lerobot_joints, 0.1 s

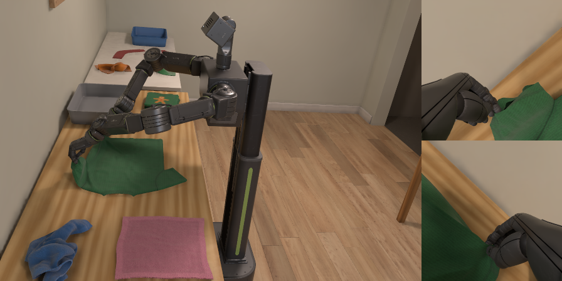R joints 91 35 -126 96 -147 47 -82, 589 -158 40, 8 1 -100, 100 -1 8, 0, tips 11 43 100, 18 48 105, 4 50 106, -10 42 102, -23 44 92. L joints 90 36 -114 86 45 -45 77, 648 171 95, 11 0 -99, -99 1 -11, 0, tips 12 -53 96, 17 -38 102, 4 -42 103, -10 -40 102, -24 -41 92. Torso joints 729. Base. Camera 365 1645 964, -16 -88 -46, -99 13 10
{"right_j1.pos": 91.1, "right_j2.pos": 34.8, "right_j3.pos": -125.6, "right_j4.pos": 95.8, "right_j5.pos": -147.0, "right_j6.pos": 46.9, "right_j7.pos": -81.9, "right_grip.pos": 0, "right_thumb_x.pos": 11.3, "right_thumb_y.pos": 42.6, "right_thumb_z.pos": 99.8, "right_index_x.pos": 18.1, "right_index_y.pos": 48.0, "right_index_z.pos": 105.1, "right_middle_x.pos": 3.6, "right_middle_y.pos": 49.7, "right_middle_z.pos": 105.9, "right_ring_x.pos": -10.3, "right_ring_y.pos": 42.3, "right_ring_z.pos": 102.4, "right_little_x.pos": -23.5, "right_little_y.pos": 43.9, "right_little_z.pos": 91.7, "left_j1.pos": 90.4, "left_j2.pos": 35.8, "left_j3.pos": -114.3, "left_j4.pos": 85.9, "left_j5.pos": 44.9, "left_j6.pos": -45.0, "left_j7.pos": 77.4, "left_grip.pos": 0, "left_thumb_x.pos": 12.3, "left_thumb_y.pos": -52.9, "left_thumb_z.pos": 95.9, "left_index_x.pos": 17.4, "left_index_y.pos": -38.3, "left_index_z.pos": 102.1, "left_middle_x.pos": 4.1, "left_middle_y.pos": -42.0, "left_middle_z.pos": 103.4, "left_ring_x.pos": -10.3, "left_ring_y.pos": -40.0, "left_ring_z.pos": 102.4, "left_little_x.pos": -23.6, "left_little_y.pos": -40.8, "left_little_z.pos": 91.7, "t1.pos": 729.2, "forward.pos": 0.0, "left.pos": 0.0, "turn_left.pos": 0.0}

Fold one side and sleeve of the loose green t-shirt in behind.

{"right_j1.pos": 91.2, "right_j2.pos": 35.0, "right_j3.pos": -125.6, "right_j4.pos": 96.1, "right_j5.pos": -147.0, "right_j6.pos": 47.0, "right_j7.pos": -81.8, "right_grip.pos": 0, "right_thumb_x.pos": 16.9, "right_thumb_y.pos": 63.0, "right_thumb_z.pos": 86.8, "right_index_x.pos": 16.8, "right_index_y.pos": 30.1, "right_index_z.pos": 95.8, "right_middle_x.pos": 4.2, "right_middle_y.pos": 37.4, "right_middle_z.pos": 100.1, "right_ring_x.pos": -10.2, "right_ring_y.pos": 42.1, "right_ring_z.pos": 102.4, "right_little_x.pos": -23.4, "right_little_y.pos": 43.9, "right_little_z.pos": 91.7, "left_j1.pos": 90.5, "left_j2.pos": 36.1, "left_j3.pos": -114.3, "left_j4.pos": 86.3, "left_j5.pos": 44.9, "left_j6.pos": -45.1, "left_j7.pos": 77.4, "left_grip.pos": 0, "left_thumb_x.pos": 16.5, "left_thumb_y.pos": -64.5, "left_thumb_z.pos": 87.7, "left_index_x.pos": 16.1, "left_index_y.pos": -26.6, "left_index_z.pos": 95.5, "left_middle_x.pos": 4.2, "left_middle_y.pos": -35.3, "left_middle_z.pos": 100.7, "left_ring_x.pos": -10.3, "left_ring_y.pos": -40.8, "left_ring_z.pos": 102.4, "left_little_x.pos": -23.5, "left_little_y.pos": -40.8, "left_little_z.pos": 91.7, "t1.pos": 729.2, "forward.pos": -0.1, "left.pos": 0.0, "turn_left.pos": 0.0}
